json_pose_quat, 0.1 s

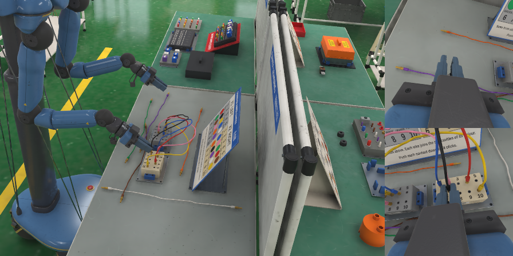R 497 -221 93, 83 -1 -56, -1 -100 0, 9. L 481 249 128, 82 0 -58, 0 -100 0, 12. Base. Camera 776 -1648 1189, -6 83 -56, 99 11 6
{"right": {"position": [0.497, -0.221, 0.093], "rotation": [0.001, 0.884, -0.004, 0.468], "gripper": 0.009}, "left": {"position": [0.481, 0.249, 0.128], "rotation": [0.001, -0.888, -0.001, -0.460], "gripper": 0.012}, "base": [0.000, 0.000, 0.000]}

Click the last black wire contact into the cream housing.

{"right": {"position": [0.497, -0.221, 0.090], "rotation": [0.002, 0.884, -0.004, 0.468], "gripper": 0.001}}
